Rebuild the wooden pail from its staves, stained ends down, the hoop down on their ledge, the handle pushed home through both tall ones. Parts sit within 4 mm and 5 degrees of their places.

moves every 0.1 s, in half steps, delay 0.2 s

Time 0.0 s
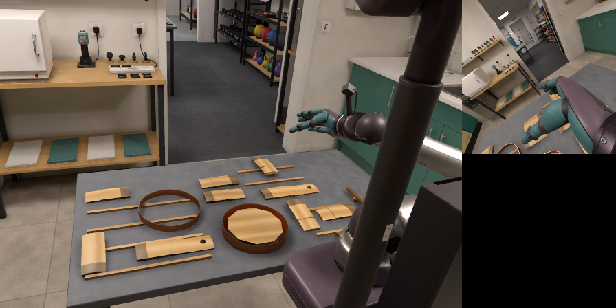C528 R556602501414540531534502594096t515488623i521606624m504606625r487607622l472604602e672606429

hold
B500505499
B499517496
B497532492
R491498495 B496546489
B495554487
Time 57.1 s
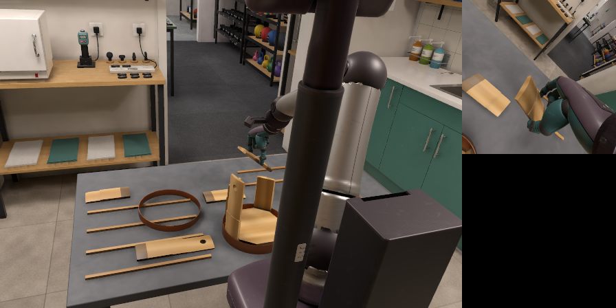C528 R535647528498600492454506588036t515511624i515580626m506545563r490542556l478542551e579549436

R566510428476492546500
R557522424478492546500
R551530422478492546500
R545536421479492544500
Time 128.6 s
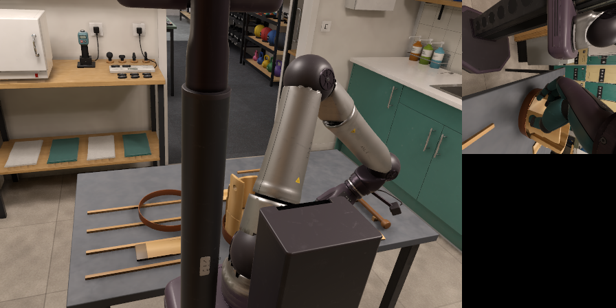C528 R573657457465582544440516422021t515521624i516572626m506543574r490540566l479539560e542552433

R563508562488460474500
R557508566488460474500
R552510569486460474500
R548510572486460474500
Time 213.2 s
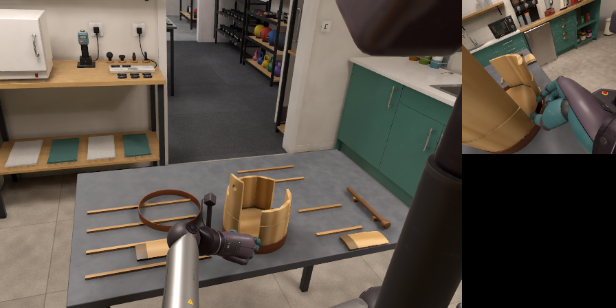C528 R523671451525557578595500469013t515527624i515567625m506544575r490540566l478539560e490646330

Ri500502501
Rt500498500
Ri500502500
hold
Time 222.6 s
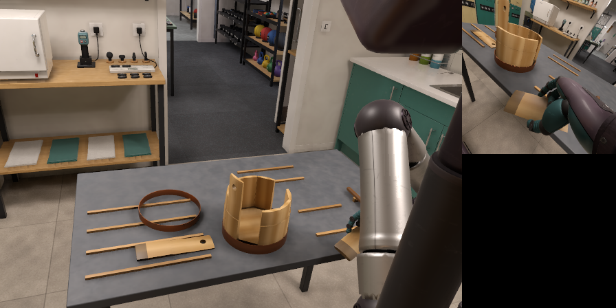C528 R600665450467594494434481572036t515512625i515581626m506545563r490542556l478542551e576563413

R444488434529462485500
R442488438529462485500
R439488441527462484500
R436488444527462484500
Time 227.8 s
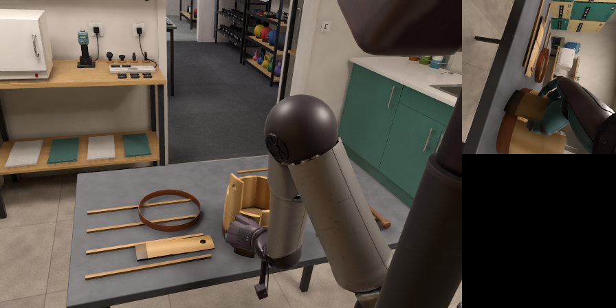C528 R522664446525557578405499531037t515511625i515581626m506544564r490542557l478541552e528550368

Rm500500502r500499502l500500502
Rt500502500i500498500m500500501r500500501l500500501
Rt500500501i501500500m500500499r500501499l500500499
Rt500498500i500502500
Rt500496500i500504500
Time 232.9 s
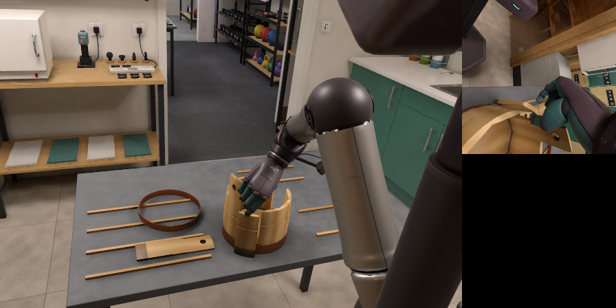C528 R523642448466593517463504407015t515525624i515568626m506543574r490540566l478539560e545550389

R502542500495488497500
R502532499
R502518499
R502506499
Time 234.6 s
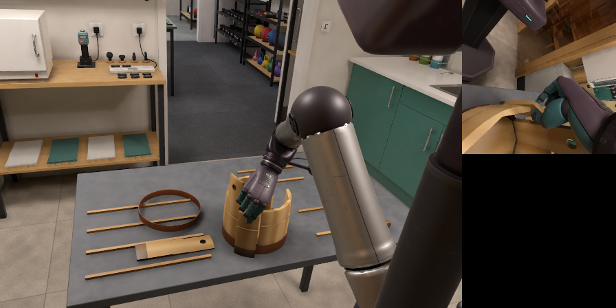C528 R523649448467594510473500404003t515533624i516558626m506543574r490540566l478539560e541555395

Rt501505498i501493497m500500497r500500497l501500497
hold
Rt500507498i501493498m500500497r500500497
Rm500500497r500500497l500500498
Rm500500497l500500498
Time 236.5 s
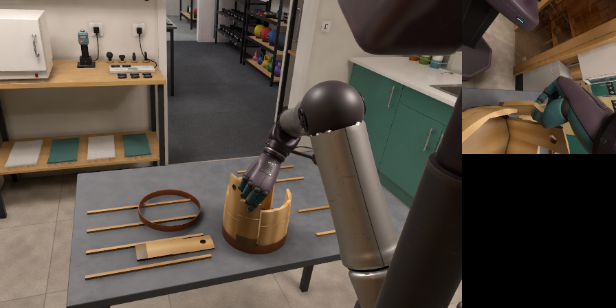C528 R523639448468594513468502405003t515533624i516556625m507545565r490542559l478541553e544551390

hold
R502498499
hold
hold
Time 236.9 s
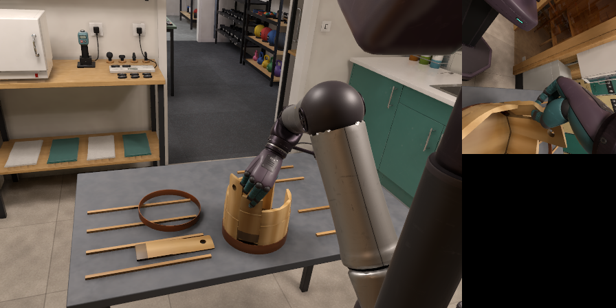C528 R524638450468594513467502405003t515533624i516556625m507545565r490542559l478541553e544551391

R501504502
R503508505500502502500
R504512509
R504512509
hold
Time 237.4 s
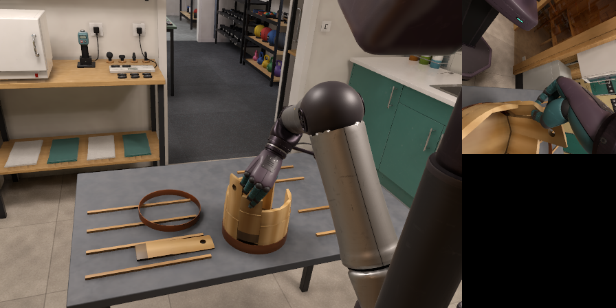C528 R524639450467594513467501406003t515533624i516556625m507545565r490542559l478541553e544552392

R503504503
Rt502508498r499501499
hold
hold
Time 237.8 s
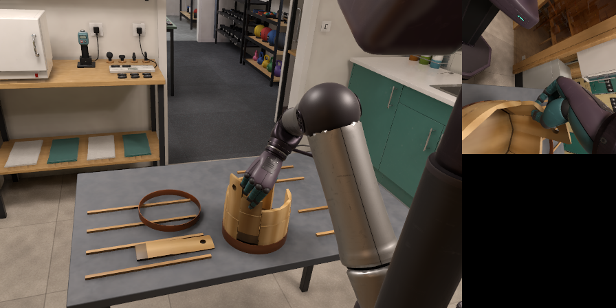C528 R524641451467594513467501406003t515533624i516556625m507545565r490542559l478541553e544553393

hold
hold
R501500496t500507498
R501504496
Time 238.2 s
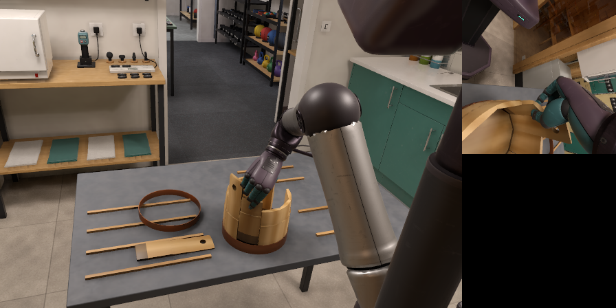C528 R524641451467594513467501406002t516533624i516556625m507545565r490542558l478541553e544553393

R500510498
R500512498
R502514499
R503512497
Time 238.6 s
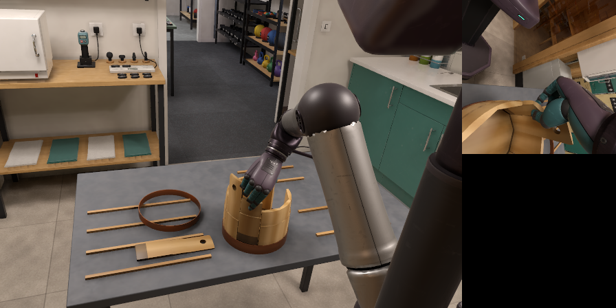C528 R524642451467594513467501406002t515533624i516556625m507545565r490542558l478541553e543553394

R503512497
R502512499
R502512499
R502512500
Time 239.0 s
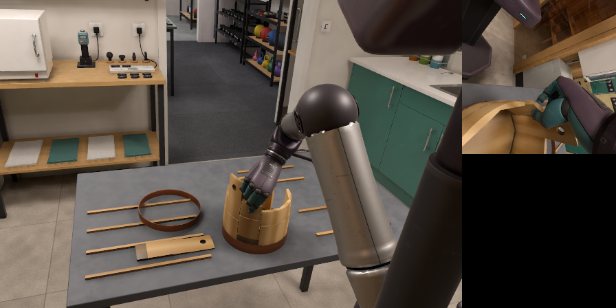C528 R524644451467594513467501406002t515533624i516556625m507545565r490542558l478541553e543554394

R502512499
R502512499
R502512499
R502512500
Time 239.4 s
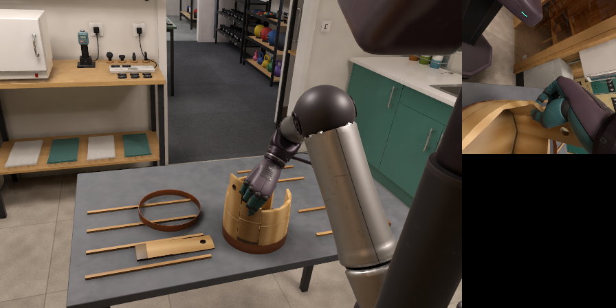C528 R524647451467594513467501406002t515533624i516556625m507545565r490542558l478541553e543554395

R504512501
hold
R502504499
hold
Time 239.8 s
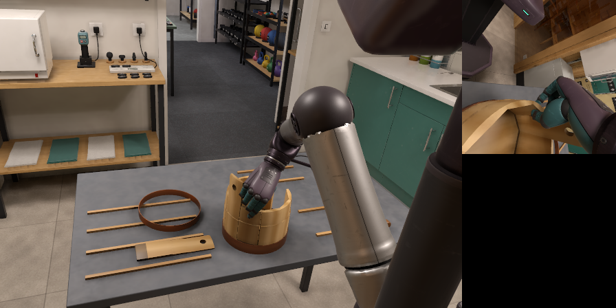C528 R524648452467594513467501406002t515533624i516556625m507545565r490542558l478541553e542555396

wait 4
R503500497
hold
hold
hold
Rt501506499i501495499
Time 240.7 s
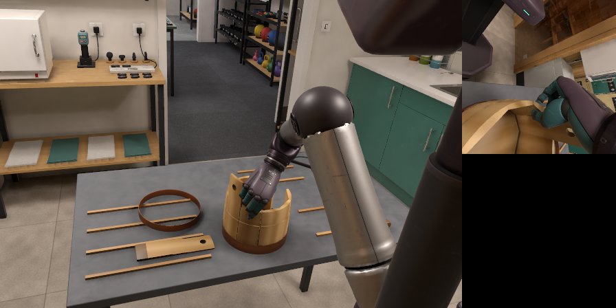C528 R524649451467594513467501406002t515533624i516556625m507545565r490542558l478541553e542555396

Rt500502500i500498500
Rt500499500i500501500
Rt500497500i499503500
Rt500495499i499505499
Rt500492500i499510500m500500502r500500502l500500502
Rt500496500r500501503
Ri500505500m500498505r500498506l501498503
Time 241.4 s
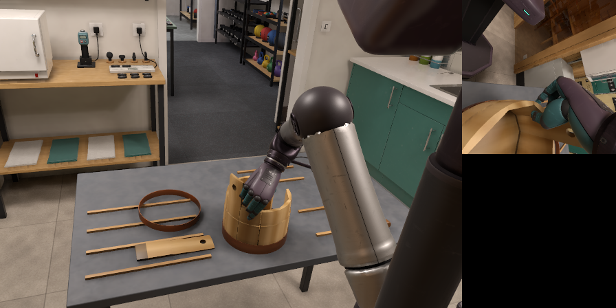C528 R524649451467594513467501406008t514529624i516560625m507545565r490542558l478541553e542555396

Rt501501500m500499504l500499502
Rr500499502l500499502
Rm500500502r500500502l500500502
Rm499500502
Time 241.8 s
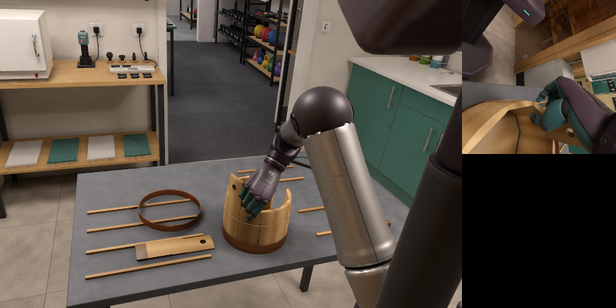C528 R524649451467594513467501406014t515526624i515567625m507543570r490541564l478540557e542555396

Rm499500502l501500502
Rm500500502
Rm500500502
R502488499r500500501l500499501
R502462499
R502428499
R502398499
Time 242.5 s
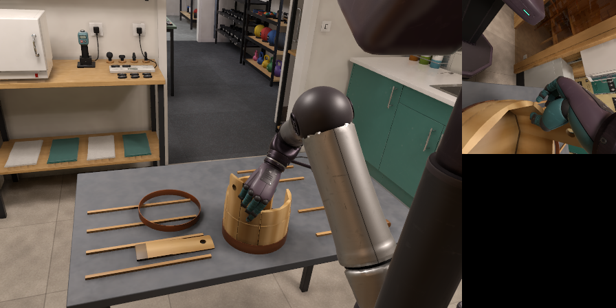C528 R524648451467594513467501406014t515527624i515567625m506543574r490541566l478539559e543555395

R502382499
R502380499
R502392499
R502414499
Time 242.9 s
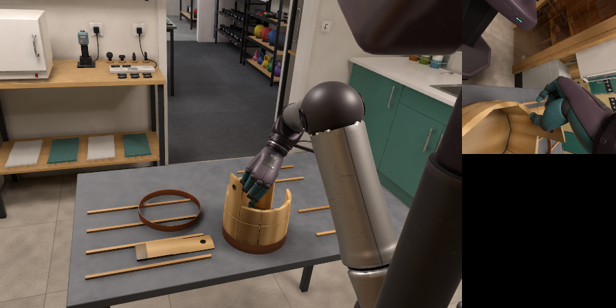C528 R524632451467594513467501406014t515527624i515567625m506543574r490541566l478539560e546550390

R502438499
hold
R502484499
hold
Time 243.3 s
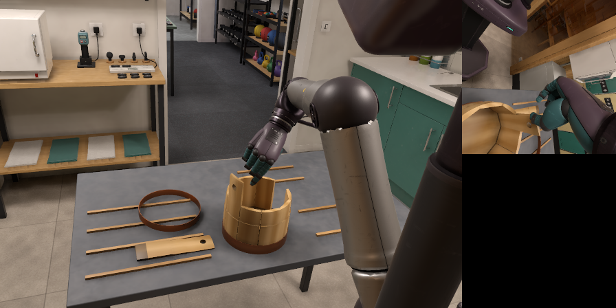C528 R524619451467594513467501406014t515527624i515567625m506543574r490541566l478539560e548548387

hold
hold
B503499500
B511493500
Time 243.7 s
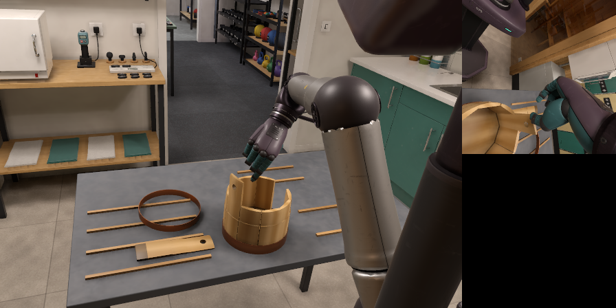C528 R524618451467594513467501406014t515527624i515567625m506543574r490541566l478539560e548548387

B524486500
B537479501
B546474501
B550471501
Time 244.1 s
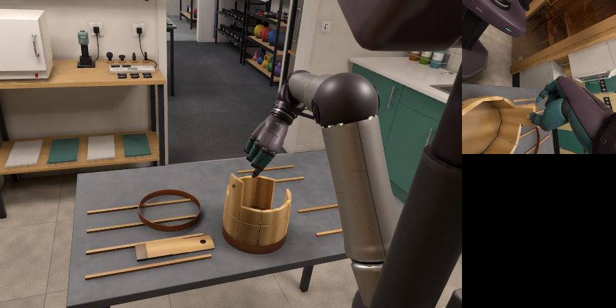C528 R527617461467594513467502406014t515527624i515567625m506543574r490541566l478539560e550548397

B549472500
B544475500
B535480500
B523486501
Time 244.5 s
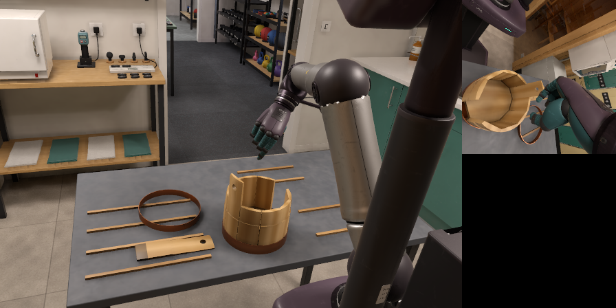C528 R531618483467594513467501406014t515527624i515567625m506543574r490541566l478539560e554548415

B510494500
hold
hold
hold
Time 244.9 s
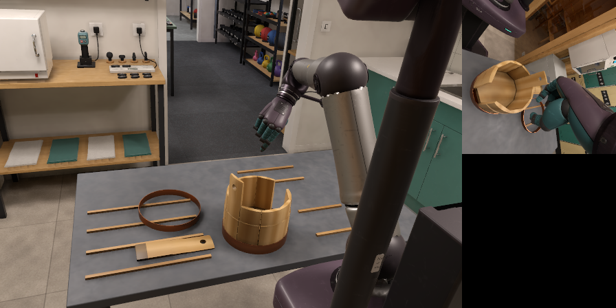C528 R533617492467594513467501406014t515527624i515567625m506543574r490541566l478539560e557547427

hold
hold
hold
hold
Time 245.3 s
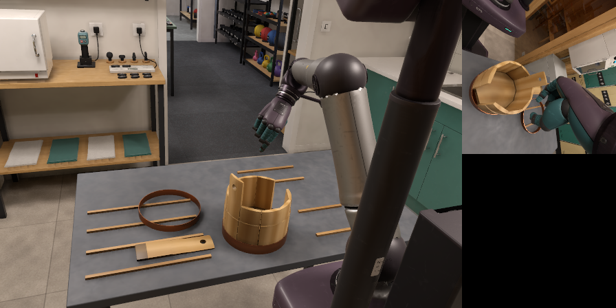C528 R533618492467594513467501406014t515527624i515567625m506543574r490541566l478539560e556548427

R480486482500496502500t500495500i500505500
R453474465499490504500
R421468445500484506500
R402470432500480508500
R389476424499478510500
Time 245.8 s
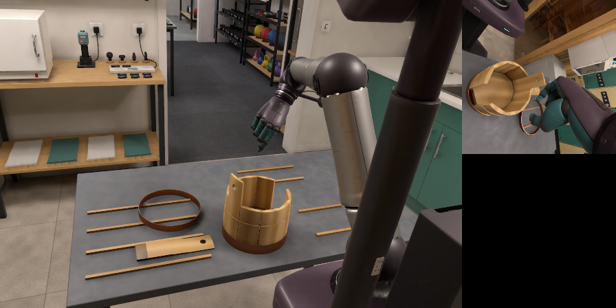C528 R528615489466593511470500405020t515522624i516572625m506543574r490541566l478539560e556546424

R386484421498476510500
R385490419498476510500
R383498418498476510500
R385510419499476510500
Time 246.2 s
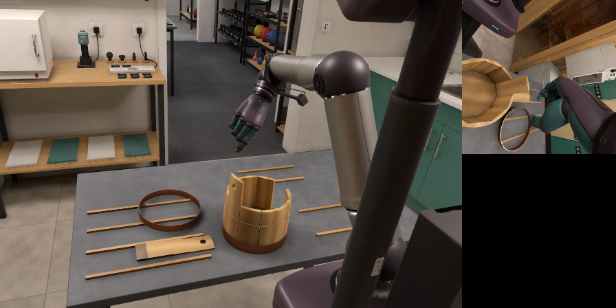C528 R510612477460591506482499402021t515522624i516572625m506543574r490541566l478539560e554545418

R386522421499478510500
R393544425499478510500
R400564431499478510500
R414588441499476510500
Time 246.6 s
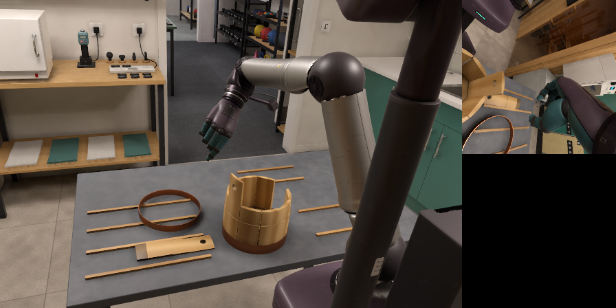C528 R492613465456590501494498400021t515522624i516572625m506543574r490541566l478539560e551545416

R430606451499476510500
R448622462498476510500
R462632472499478510500
R471638478499478510500
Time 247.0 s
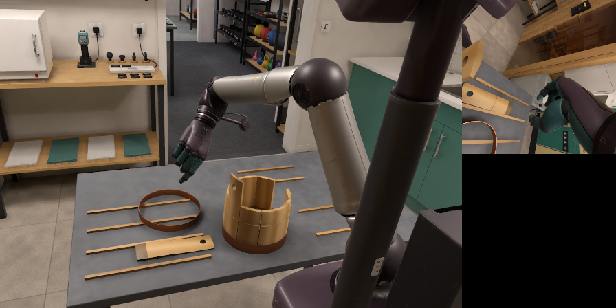C528 R476629454451587493509497400021t515522624i516572625m506543574r490541566l478539560e541551419

R476640481499478510500
R479636484499478510500
R483626487499480510500
R488606491500484508500
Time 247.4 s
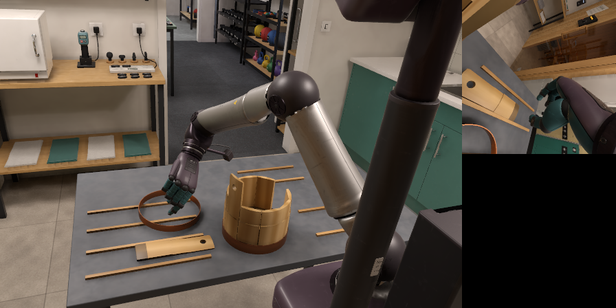C528 R470651450448584486522497402021t515522624i516572625m506543574r490541566l478539560e531561426

R494580492499488504500
R499548496
hold
R502508499
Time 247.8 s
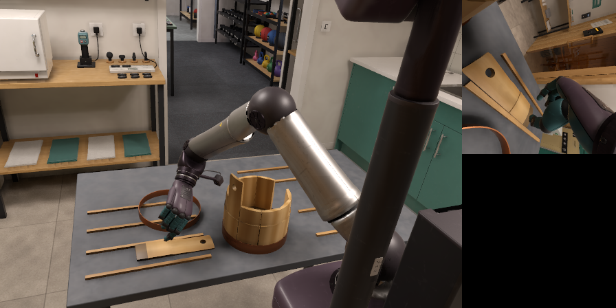C528 R467668449446582481531498405021t515522624i516572625m506543574r490541566l478539560e525569431

hold
hold
hold
R502510499501500502500
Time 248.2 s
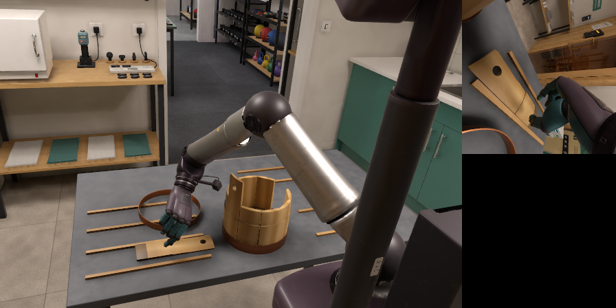C528 R467670449446582480531498405021t515522624i516572625m506543574r490541566l478539560e525570431

R502522499
R502528499
R502526499
R502516499
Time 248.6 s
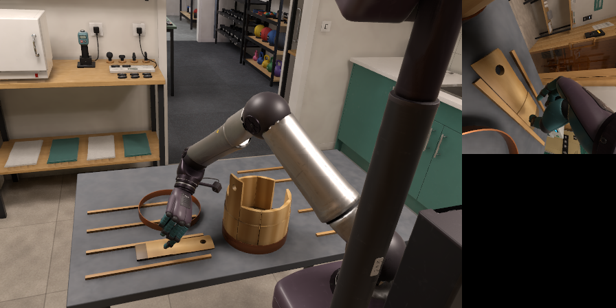C528 R467673449446582481531498405021t515522624i516572625m506543574r490541566l478539560e524571432

R502508499
hold
hold
hold
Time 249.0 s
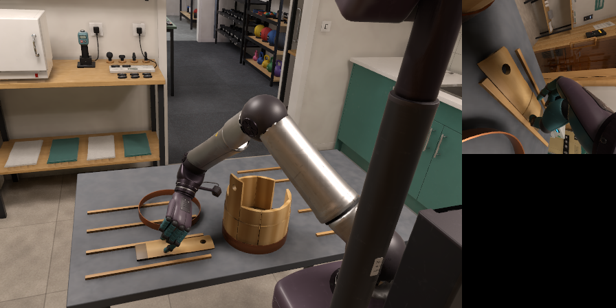C528 R467676448446582481531498405021t515522624i516572625m506543574r490541566l478539560e523572432

hold
R502500499
R502502499
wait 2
R502502500
R500502498
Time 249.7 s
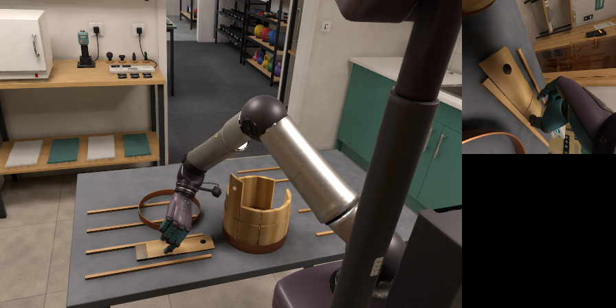C528 R467676448446582481531498405021t515522624i516572625m506543574r490541566l478539560e523573432

R491502496
R482500491
R472502489i499500500
R468502488
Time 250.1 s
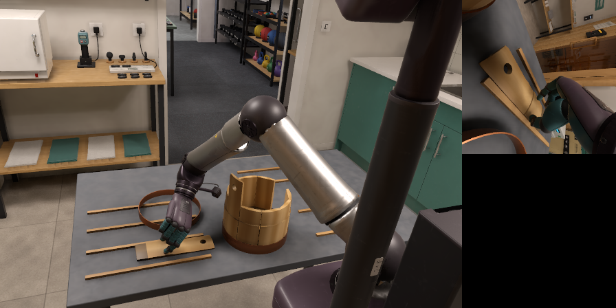C528 R467676448446582481531498405021t515522624i515573625m506543574r490541566l478539560e522573432

R468502488
R467502485i500499500
R467502485t501499501
R467502485
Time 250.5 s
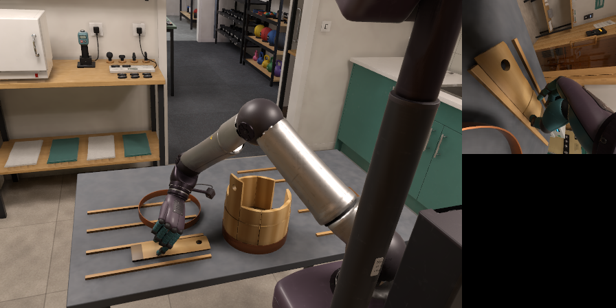C528 R461677447446582481531498405021t514522624i515573625m506543574r490541566l478539560e520575431

R467502485
R467502485
R467502485
R467502485t501501500
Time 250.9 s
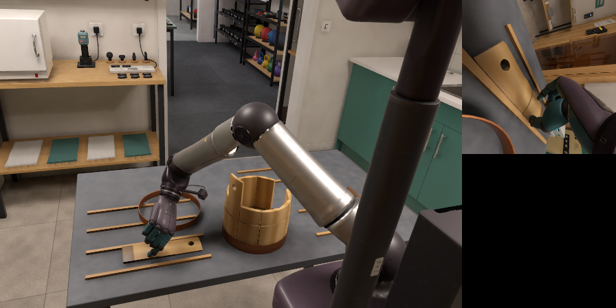C528 R456677445446582481531498405023t515520625i515573625m506543574r490541566l478539560e518577431

R467502485i501499500
R469502486t501502499
R467502485
R466502487
